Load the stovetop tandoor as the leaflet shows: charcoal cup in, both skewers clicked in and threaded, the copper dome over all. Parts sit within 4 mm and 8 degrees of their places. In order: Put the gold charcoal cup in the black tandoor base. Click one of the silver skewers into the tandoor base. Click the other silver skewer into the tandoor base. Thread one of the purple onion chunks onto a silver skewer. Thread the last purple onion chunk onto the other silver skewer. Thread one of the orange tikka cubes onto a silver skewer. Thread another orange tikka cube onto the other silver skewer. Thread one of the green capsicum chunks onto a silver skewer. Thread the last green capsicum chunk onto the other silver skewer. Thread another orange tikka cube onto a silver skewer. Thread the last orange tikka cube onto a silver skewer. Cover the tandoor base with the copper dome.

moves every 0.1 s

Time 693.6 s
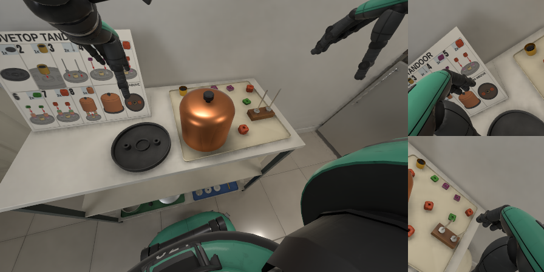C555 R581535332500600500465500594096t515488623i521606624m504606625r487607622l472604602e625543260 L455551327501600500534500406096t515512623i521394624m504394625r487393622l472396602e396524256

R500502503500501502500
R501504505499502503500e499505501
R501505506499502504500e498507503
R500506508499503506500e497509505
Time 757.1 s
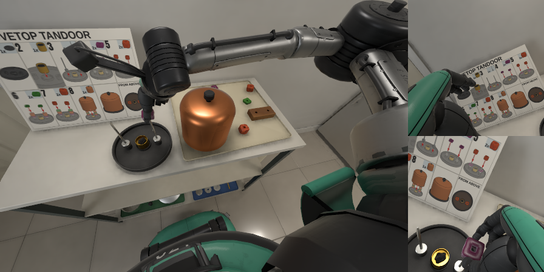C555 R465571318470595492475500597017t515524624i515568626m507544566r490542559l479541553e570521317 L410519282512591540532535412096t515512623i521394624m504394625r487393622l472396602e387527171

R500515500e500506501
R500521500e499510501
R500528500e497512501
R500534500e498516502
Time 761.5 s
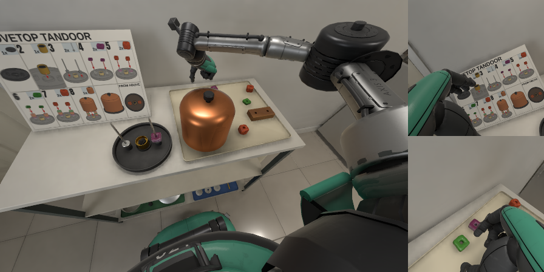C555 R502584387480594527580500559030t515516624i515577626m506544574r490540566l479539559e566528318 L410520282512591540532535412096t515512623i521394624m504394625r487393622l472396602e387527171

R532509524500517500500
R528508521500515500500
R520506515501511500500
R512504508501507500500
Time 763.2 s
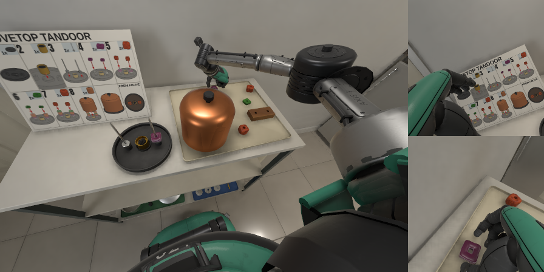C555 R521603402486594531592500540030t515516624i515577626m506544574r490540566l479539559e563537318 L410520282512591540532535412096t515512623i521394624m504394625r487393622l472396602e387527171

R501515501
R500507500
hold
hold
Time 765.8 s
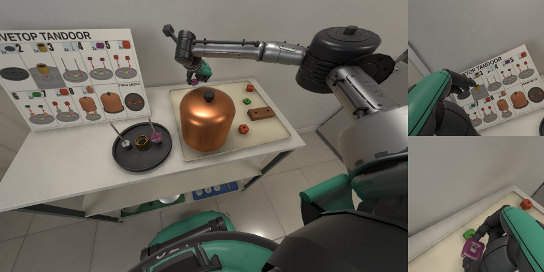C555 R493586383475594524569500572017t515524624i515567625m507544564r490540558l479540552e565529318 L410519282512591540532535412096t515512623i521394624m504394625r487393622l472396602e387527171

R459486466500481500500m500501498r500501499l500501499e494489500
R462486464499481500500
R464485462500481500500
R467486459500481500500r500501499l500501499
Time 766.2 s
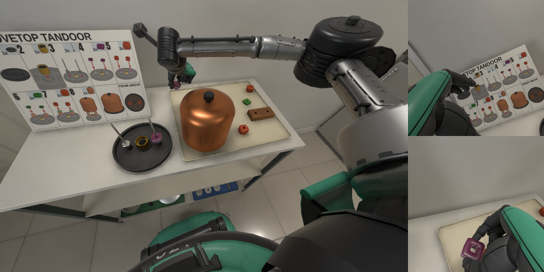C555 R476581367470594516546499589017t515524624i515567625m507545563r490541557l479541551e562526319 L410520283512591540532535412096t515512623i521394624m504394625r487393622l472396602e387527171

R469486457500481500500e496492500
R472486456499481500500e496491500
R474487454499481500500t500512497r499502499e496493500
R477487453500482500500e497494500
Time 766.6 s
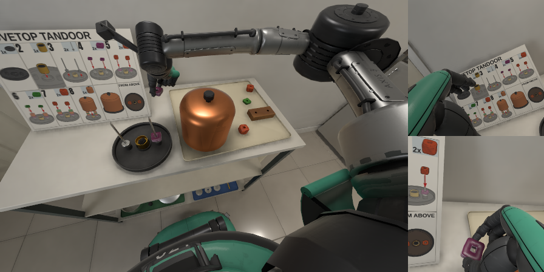C555 R463574348467594507519500598017t515524624i515567625m507545563r490542556l478542551e560522319 L410519282512591540532535412096t515512623i521394624m504394625r487393622l472396602e387527171

R479486452500482500500e494491499
R479486451499482500500
R480487452499482500500
R482489455500483500500
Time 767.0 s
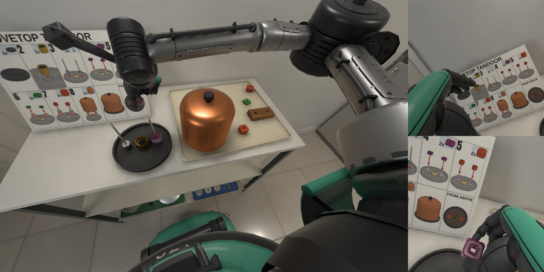C555 R454569327466594498493500600017t515524624i515567625m507545563r490543555l478542551e557520319 L410520283512591540532535412096t515512623i521394624m504394625r487393622l472396602e387527171

R484489461500485500500
R488492472499489500500
R493495482499493500500e494495499
R497497492
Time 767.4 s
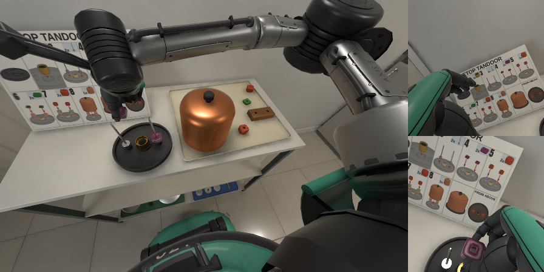C555 R449565313467594492476500597017t515524624i515567625m507545563r490543555l478542551e553518318 L410520282512591540532535412096t515512623i521394624m504394625r487393622l472396602e387527171

R499499498
hold
hold
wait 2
R495501499
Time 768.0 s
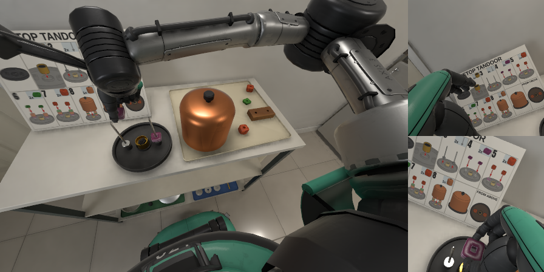C555 R448565313467594491476500597017t515524624i515567625m507545563r490543555l478542551e553518318 L410519282512591540532535412096t515512623i521394624m504394625r487393622l472396602e387527171

R489503499
R483507498
R481510497
R486512498
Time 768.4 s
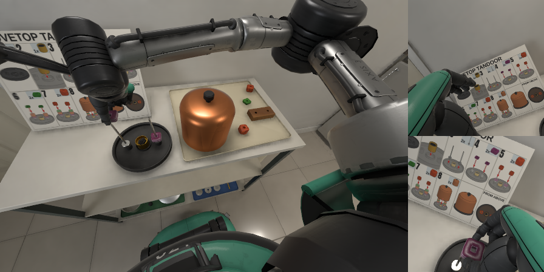C555 R442568312468594491476500597017t514524624i515567625m507545563r490543555l478542551e546519318 L410519282512591540532535412096t515512623i521394624m504394625r487393622l472396602e387527171

R494513499
R499513500
R500515500500500501500e501505501
R500521500e500508501
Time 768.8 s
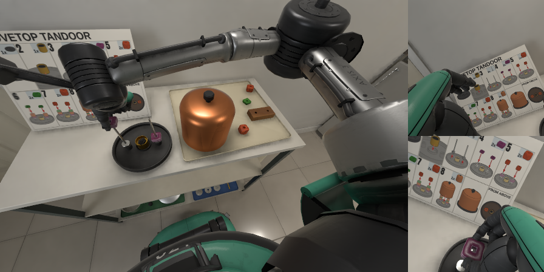C555 R440574312467594491475500597017t514524624i515567625m507545563r490543555l478542551e544522318 L410519282512591540532535412096t515512623i521394624m504394625r487393622l472396602e387527171

R500528500e498512501
R500535500e497516501
R500537501e496517500
R500534500
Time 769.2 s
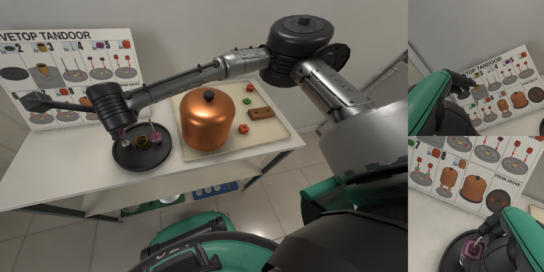C555 R440588312467594491475500597017t514524624i515567625m507545563r490543555l478542551e543528318 L410519282512591540532535412096t515512623i521394624m504394625r487393622l472396602e387527171

R500529500
R501521500
R501513500
R500506500
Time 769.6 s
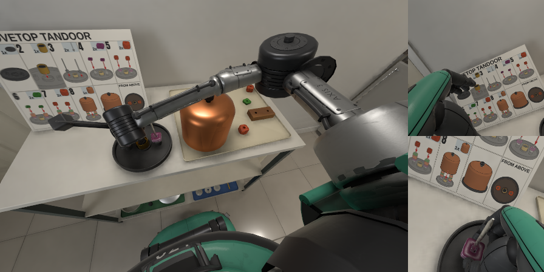C555 R441598312467594491475500597017t514524624i515567625m507545563r490543555l478542551e542534318 L410520282512591540532535412096t515512623i521394624m504394625r487393622l472396602e387527171

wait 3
Rt501506499i501494499
R500499500t499500500i500500501
Rt500499500i500501500
R500499500t500498500i500501500
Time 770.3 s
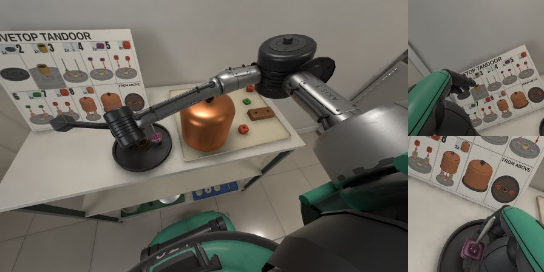C555 R440598312467594491475500597019t514523624i515569626m507545563r490543555l478542551e542534318 L410519282512591540532535412096t515512623i521394624m504394625r487393622l472396602e387527171

R500494500t500498500i500502499
R500486500t500497500i500503500e500490500
R500472500t500493500i500509500m500499504r500498504l500499503e503483501
R501460499m500499506e503480500
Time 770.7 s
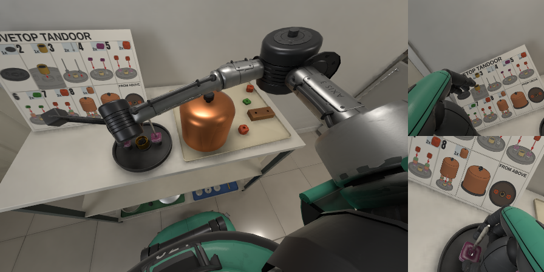C555 R440592312467594492476500597024t514519624i515573626m507545563r490543556l478542551e543530318 L410520282512591540532535412096t515512623i521394624m504394625r487393622l472396602e387527171

R501451499r500498507l501498506e505477500
R501445500m500500506r500500504l500499503e504472498
R503443500m500500506r500500504
R508444500l500500502
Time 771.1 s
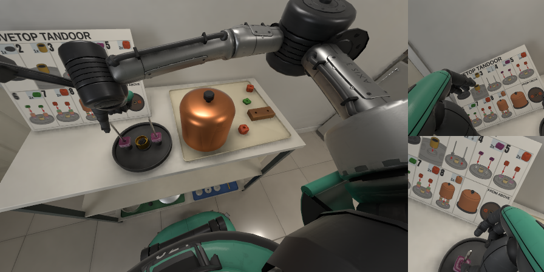C555 R441569312466594492476500597031t514515624i515578626m507544571r490541563l478540556e545519318 L410519282512591540532535412096t515512623i521394624m504394625r487393622l472396602e387527171

R523454503500500499500r500500502
R538465506501500498500r500500502e536484498
R549480508l501500502e548492497
R555492509500500498500r500499501e556501495
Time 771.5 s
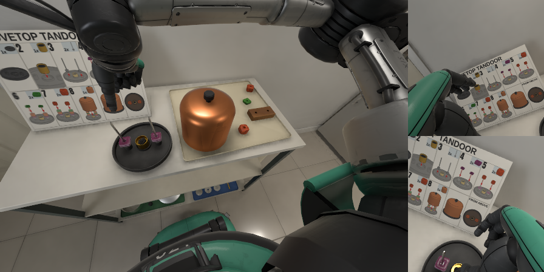C555 R455554314468594493476499597031t514515624i515578626m507544574r490541565l478540558e560513317 L410519282512591540532535412096t515512623i521394624m504394625r487393622l472396602e387527171

R557497510r500499501e557505490
R557499509500500497500l500499501e559508486
R557500509e559510480
R557500509500500498500e559510473
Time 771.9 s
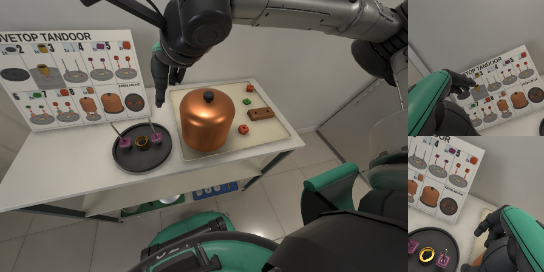C555 R480553318470595493476500597032t514515624i515578626m507544574r490540566l478539560e585516311 L410519282512591540532535412096t515512623i521394624m504394625r487393622l472396602e387527171

R558500509500500497500e558511467
R557499509
R557500508500500497500
R557499509
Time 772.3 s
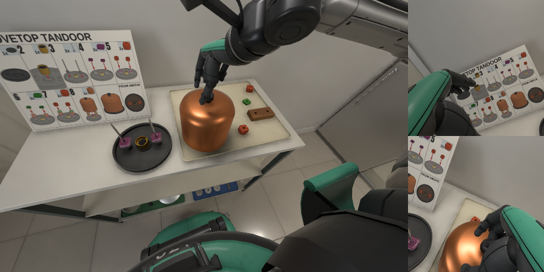C555 R504553322473596494476500597032t514515624i515578626m507544574r490540566l478539560e608522295 L410520283512591540532535412096t515512623i521394624m504394625r487393622l472396602e387527171

R556499509500500498500
R556500509500500498500
R556503509500500497500
R555508509e520517448
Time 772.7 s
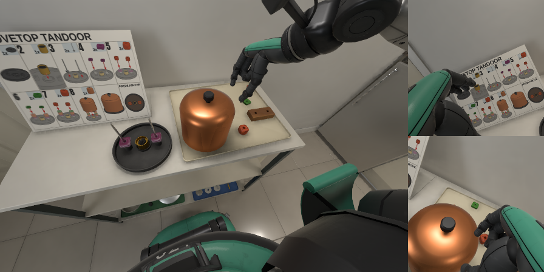C555 R529553327475597494476500597032t514515624i515578626m507544574r490540566l478539560e623529272 L410520283512591540532535412096t515512623i521394624m504394625r487393622l472396602e387527171

R551518509500500498500e513517451
R545529508e508514454
R535541506e504509461
R524548504501500499500
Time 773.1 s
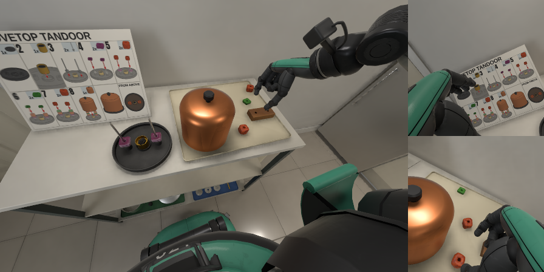C555 R549565330477597494476500597032t514515624i515578626m507544574r490540566l478539560e627535252 L410519282512591540532535412096t515512623i521394624m504394625r487393622l472396602e387527171

R514549503
R506546501
R501534500
R500521500
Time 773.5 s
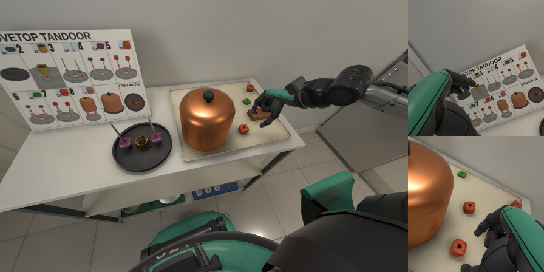C555 R553584330478597495476500597032t514515624i515578626m507544574r490540566l478539560e627534246 L410519282512591540532535412096t515512623i521394624m504394625r487393622l472396602e387527171

R500509500e500503500
R500502500
hold
hold
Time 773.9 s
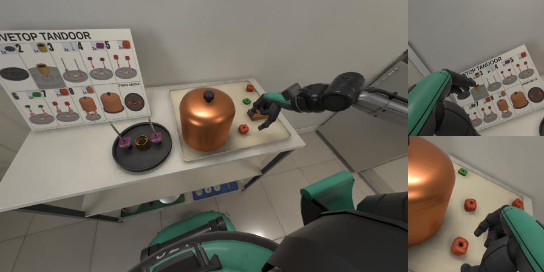C555 R553586330478597495476500597032t514515624i515578626m507544574r490540566l478539560e627534246 L410519282512591540532535412096t515512623i521394624m504394625r487393622l472396602e387527171

R498505503
R495511506
R491521511
R489529513
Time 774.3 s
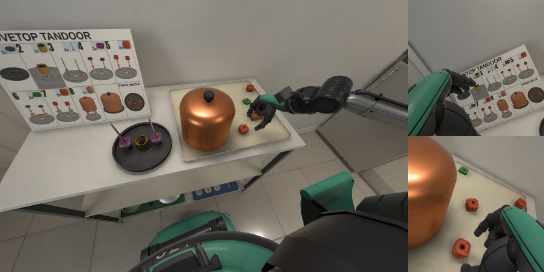C555 R550591333478597495476500597032t514515624i515578626m507544574r490540566l478539560e627534252 L410519282512591540532535412096t515512623i521394624m504394625r487393622l472396602e387527171

R491530511
R495527506500500500500
R498521502
R500515500
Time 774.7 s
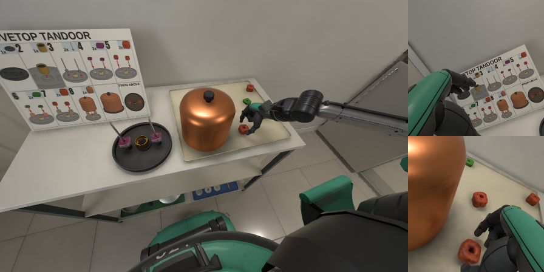C555 R548603336478597494476500597032t514515624i515578626m507544574r490540566l478539560e626533260 L410519282512591540532535412096t515512623i521394624m504394625r487393622l472396602e387527171

R501507499
R500502499
hold
R500500500
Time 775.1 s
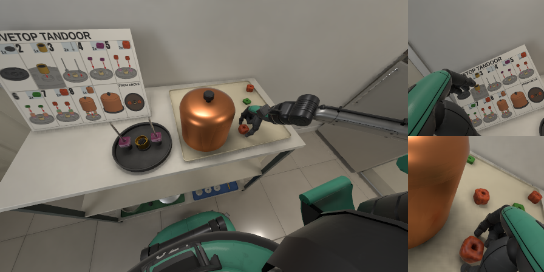C555 R548605336478597494476500597032t514515624i515578626m507544574r490540566l478539560e626533260 L410519282512591540532535412096t515512623i521394624m504394625r487393622l472396602e387527171

hold
hold
hold
R500500501
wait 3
R500499500t501505500i501494500
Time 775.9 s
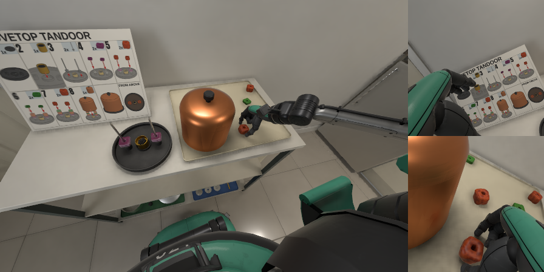C555 R548605336478597494476500597031t514515624i515578626m507544574r490540566l478539560e626533261 L410519282512591540532535412096t515512623i521394624m504394625r487393622l472396602e387527171

hold
Ri500494500
Rt500504500i500494500
Rt500504500i500494500
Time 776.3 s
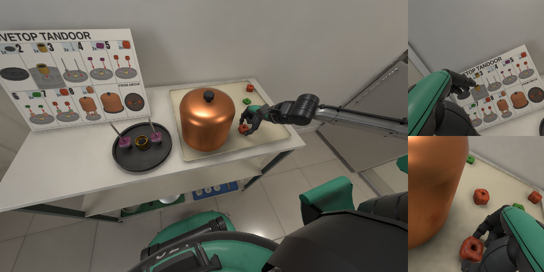C555 R548605336478597494476500597022t515520624i515570626m507544574r490540566l478539560e626533261 L410519282512591540532535412096t515512623i521394624m504394625r487393622l472396602e387527171

Ri500494500
Rt500501500i500498500
Rt500503499i500495498l501500499
Rt500508498i501491497m500500498r500500497l501501498
R500498500t501512498i502488497m500500497l501501497
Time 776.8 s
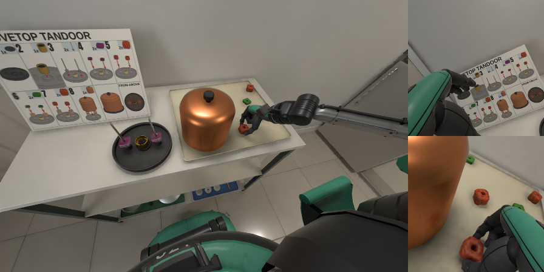C555 R548605336478597494476500597020t515521624i515567625m507544573r490540565l479539559e626533261 L410519282512591540532535412096t515512623i521394624m504394625r487393622l472396602e387527171

R500494499m500500497r500500497
R500487499i501490498m500500497r500500497l501500497
R500475500m500500497r500500497
R500464500m500500497l500500498e502503490
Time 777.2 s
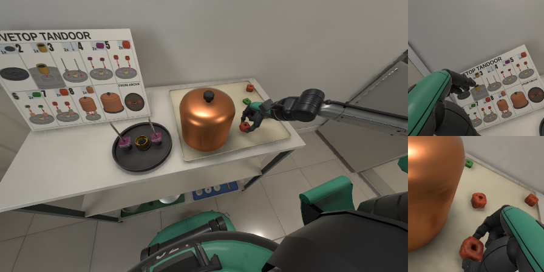C555 R548599336478597495476500597018t515523624i515566625m507544569r490540561l479540555e626533259 L410519282512591540532535412096t515512623i521394624m504394625r487393622l472396602e387527171

R500454499m500500497r500500497l500500498e501504489
R500448499e501503493
R498446498m500500497r500501497l500501498
R494445498
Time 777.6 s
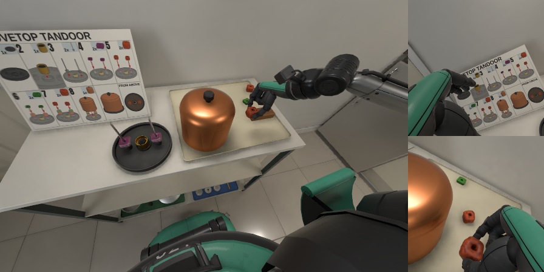C555 R548578336478597495476499597018t515523624i515567625m507544566r490540559l479540553e627534256 L410519282512591540532535412096t515512623i521394624m504394625r487393622l472396602e387527171

R485449496m500500497r500501498l500501498
R475454495
R464463493
R456471491m500501499r500502499l500501499
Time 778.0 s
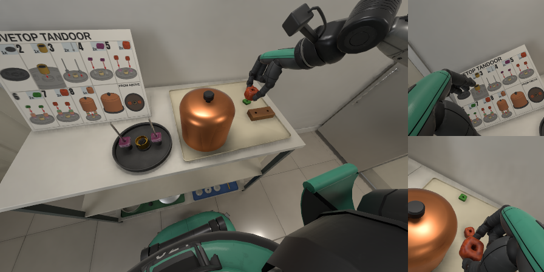C555 R538558334478597495476500597018t515523624i515567625m507544563r490541557l478541551e625531267 L410519282512591540532535412096t515512623i521394624m504394625r487393622l472396602e387527171

R451480490
R449486489500500499500
R447489488e469481550
R447490489e464478546 Le500500500
